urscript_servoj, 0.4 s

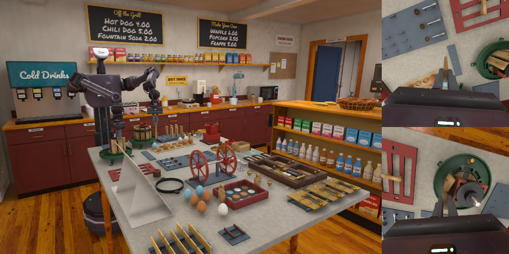R joints 102 0 -125 72 -60 21 -123, 532 5 180, 0 0 -100, -95 -31 0, 10. L joints 113 29 -131 72 -68 28 -71, 597 261 269, 0 0 -100, -38 -92 0, 10. Torso joints 857. Base. Camera 2194 -352 621, -85 48 -22, 50 87 -1
servoj([1.7769, -0.0050, -2.1778, 1.2603, -1.0410, 0.3735, -2.1501]) # right
rq_move(232) # right
servoj([1.9728, 0.5027, -2.2788, 1.2520, -1.1918, 0.4821, -1.2462]) # left
rq_move(232) # left
set_torso([0.857])
set_base([0.000, 0.000, 0.0000])

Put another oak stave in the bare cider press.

servoj([1.7419, -0.0163, -2.1943, 1.2395, -1.0193, 0.3546, -2.1513]) # right
rq_move(255) # right
rq_move(255) # left
set_base([0.000, 0.000, 0.0002])
